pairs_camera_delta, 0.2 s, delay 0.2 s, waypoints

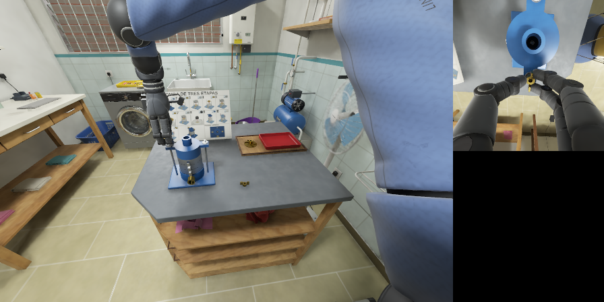R -227 -48 583, 0 81 59, 13 58 -80, 7, tips 0 -15 176, 15 16 178, -15 13 178. Base. Head -12 36. Camera 507, 0 -81 -58

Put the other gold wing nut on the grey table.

position x=+1 y=-3 z=-2 rotation rx=-0.1 ry=+0.2 rz=-0.2 grip=-7 thumb thumb_x=+0 thumb_y=+7 thumb_z=-3 index index_x=+0 index_y=-5 index_z=-2 middle middle_x=+0 middle_y=-6 middle_z=-1 | base forward=+0 left=+0 turn_left=+0.0 | head pan=+0.9 tilt=-0.1
